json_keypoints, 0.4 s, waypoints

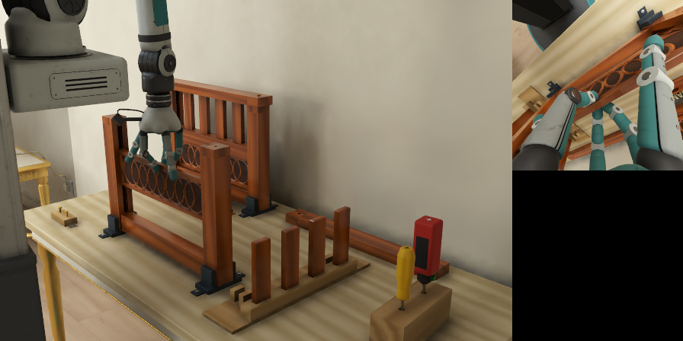R 333 163 237, -2 -1 -100, 99 16 -2, 7, tips 0 -12 146, 98 -32 141, 7 9 145, -7 9 146, -98 -32 141. Base. Camera -218 -1111 650, 52 80 -30, 84 -55 -1
{"arm": {"points": [335.8, 163.6, 357.4, 319.7, 160.8, 237.7, 346.4, 165.2, 237.1], "thumb": [0.0, -12.0, 145.7], "index": [98.4, -31.9, 141.1], "middle": [6.5, 9.3, 145.4], "ring": [-6.6, 9.1, 145.5], "little": [-98.4, -31.9, 141.1]}, "base": [0.0, 0.0, 0.000]}

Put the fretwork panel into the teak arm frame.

{"arm": {"points": [335.9, 164.8, 310.8, 315.2, 160.3, 191.3, 351.7, 166.4, 190.4], "thumb": [0.0, 17.8, 122.1], "index": [100.1, -32.5, 139.6], "middle": [-1.6, -15.7, 127.5], "ring": [0.5, -15.8, 127.5], "little": [-100.2, -32.4, 139.6]}}
